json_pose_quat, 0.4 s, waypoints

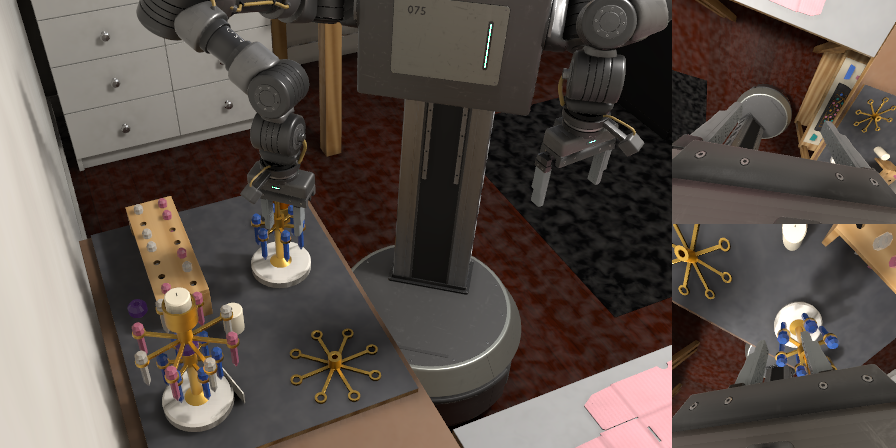R 476 -232 168, 0 0 -100, -9 -100 0, 47. L 420 249 312, 0 0 -100, 67 -74 0, 110. Base. Camera 1465 125 1116, -72 -19 -67, -25 97 0
{"right": {"position": [0.476, -0.232, 0.168], "rotation": [0.000, 0.999, -0.044, 0.001], "gripper": 0.047}, "left": {"position": [0.420, 0.249, 0.312], "rotation": [0.000, 0.933, 0.361, -0.001], "gripper": 0.110}, "base": [0.000, 0.000, 0.000]}

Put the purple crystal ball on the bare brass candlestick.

{"right": {"position": [0.491, -0.249, 0.178], "rotation": [-0.003, 0.979, -0.203, 0.007], "gripper": 0.050}, "left": {"position": [0.420, 0.248, 0.313], "rotation": [-0.002, 0.932, 0.362, 0.000]}}
